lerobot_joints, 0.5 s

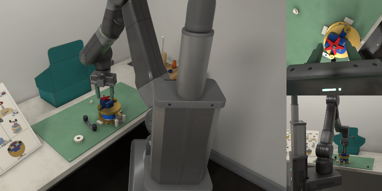R joints -48 33 101 0 46 -120, 389 265 112, 0 0 -100, -21 -98 0, 57. Torso joints 419. Base. Camera -548 95 703, 85 -1 -53, 0 -100 2
{"j1.pos": -47.7, "j2.pos": 32.7, "j3.pos": 101.1, "j4.pos": 0.0, "j5.pos": 46.0, "j6.pos": -120.5, "grip.pos": 52, "t1.pos": 418.6, "forward.pos": 0.0, "left.pos": 0.0, "turn_left.pos": 0.0}

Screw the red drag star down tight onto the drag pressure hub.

{"j1.pos": -47.7, "j2.pos": 32.7, "j3.pos": 101.1, "j4.pos": 0.1, "j5.pos": 46.2, "j6.pos": -110.2, "grip.pos": 35, "t1.pos": 418.7, "forward.pos": 0.0, "left.pos": 0.0, "turn_left.pos": 0.0}
